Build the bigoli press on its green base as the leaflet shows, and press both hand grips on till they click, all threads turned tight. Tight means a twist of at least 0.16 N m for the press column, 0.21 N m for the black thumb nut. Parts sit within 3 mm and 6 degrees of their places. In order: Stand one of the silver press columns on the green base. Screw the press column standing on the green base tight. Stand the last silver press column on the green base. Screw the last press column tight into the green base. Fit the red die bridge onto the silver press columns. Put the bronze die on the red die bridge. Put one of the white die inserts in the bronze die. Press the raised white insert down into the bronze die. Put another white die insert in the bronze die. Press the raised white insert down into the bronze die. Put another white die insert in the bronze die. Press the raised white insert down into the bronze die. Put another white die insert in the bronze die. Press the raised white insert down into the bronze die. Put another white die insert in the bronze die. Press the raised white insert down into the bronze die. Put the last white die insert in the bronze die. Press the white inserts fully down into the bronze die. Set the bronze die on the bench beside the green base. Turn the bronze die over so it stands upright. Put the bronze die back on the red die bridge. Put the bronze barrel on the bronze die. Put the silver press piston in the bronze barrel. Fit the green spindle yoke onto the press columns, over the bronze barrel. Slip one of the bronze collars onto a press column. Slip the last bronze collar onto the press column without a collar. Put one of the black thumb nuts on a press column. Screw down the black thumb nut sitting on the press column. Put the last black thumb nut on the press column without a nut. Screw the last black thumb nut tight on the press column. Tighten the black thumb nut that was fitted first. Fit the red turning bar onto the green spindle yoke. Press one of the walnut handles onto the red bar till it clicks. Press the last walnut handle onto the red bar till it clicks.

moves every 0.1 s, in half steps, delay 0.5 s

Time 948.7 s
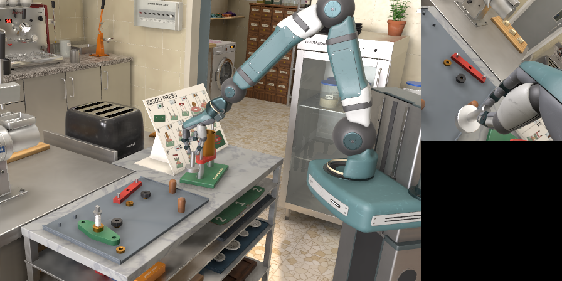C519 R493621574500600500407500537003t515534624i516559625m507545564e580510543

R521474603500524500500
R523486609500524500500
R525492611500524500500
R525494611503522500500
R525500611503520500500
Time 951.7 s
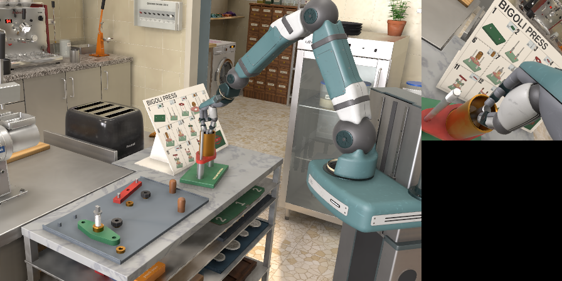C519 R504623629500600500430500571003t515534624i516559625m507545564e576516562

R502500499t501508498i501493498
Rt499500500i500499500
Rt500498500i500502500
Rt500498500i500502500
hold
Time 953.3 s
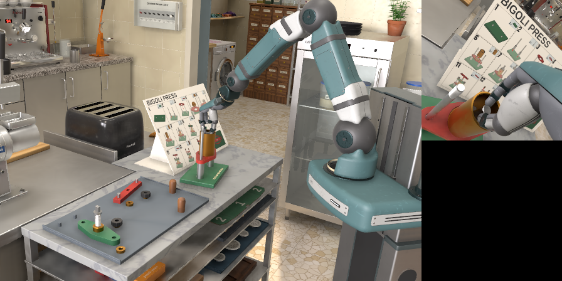C519 R504625629500600500430500571006t515532624i516562625m507545563e575516563

Rm500499506
hold
Rt500501500m499501504
Rm499500502
Rm500500502
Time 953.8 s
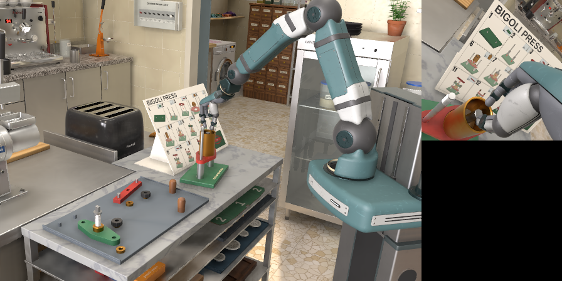C519 R504618629500600500430500571009t515529624i516563625m507544565e578514560

Rt500499501i500502501m500500503
Rt500490502i500513502m500501512
Rt500475502i503527502m498512534
Rt500465499i507535499m497541548
Rt500468497i507528497m499558538
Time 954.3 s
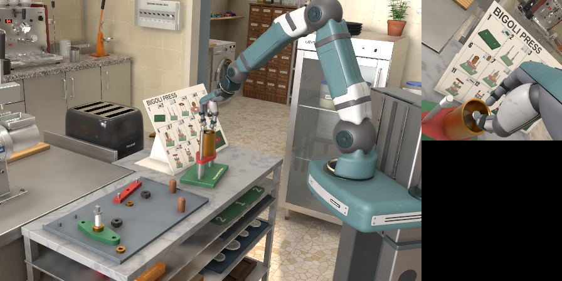C519 R504618629500600500430500571009t515530624i515564625m506543572e578514560

Ri506516497m502546517
Rm503528502
hold
hold
hold
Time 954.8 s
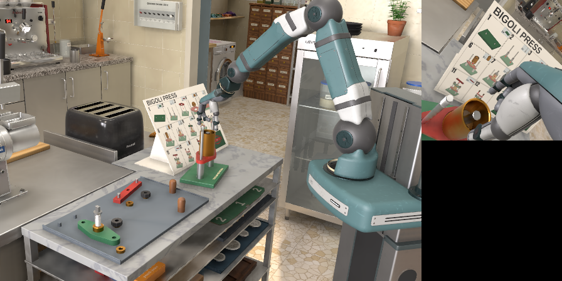C519 R504618629500600500430500571064t515502626i519596627m504566617e578514560

R500488497t500511501i500488500m500487500
R497480492500498500500
R487486479500494500500t500514501i500489500m500487500
R474500462500490500500t500512500i500490500m500488500
R461512440500486500500t500512500i500488500m500488500
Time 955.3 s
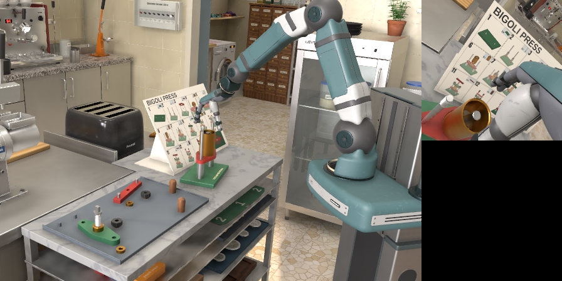C519 R504618629500600500430500571096t515488623i524604625m506606625e578514560

R450516422500482500500t500512500i500489500m500488500
R446518413500480500500t500511500i500490500m500489500
R444518410500478500500t500508500i500495500m500495500
R444518410500478500500t500502500i500496500m500496500
R442516408500478500500t500502500
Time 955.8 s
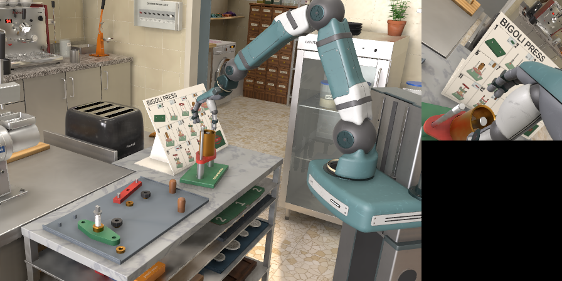C519 R500616623500600500426500567067t515505625i523587626m506588625e578513558

R442516408498478501500t500502500i500497500m500498500
R442518408498478501500i500499500
R442518408498480501500
R444518407498480501500
R444518407500478500500
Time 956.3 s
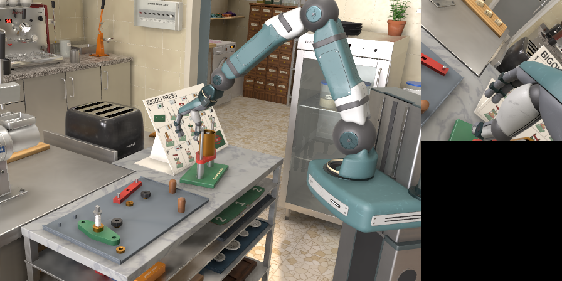C519 R486621600500600500414500551043t515517625i523575626m506576625e573514553

R442516408500478500500
R442516408498480501500
R444518407498482501500
R445518409498482501500
R445516409498482501500
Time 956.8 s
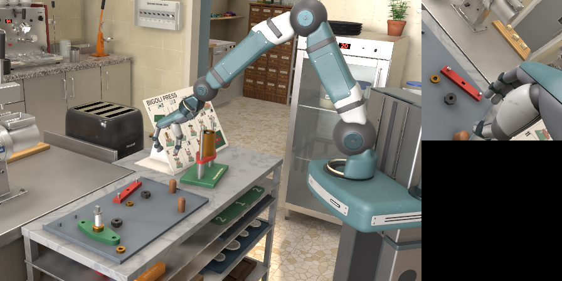C519 R471625576500600500405500532040t515519625i523574626m506574625e565517548

R445516409500482500500
R445518409501482502500
R445518409500484503500
R446516410498486501500
R446516410500486500500
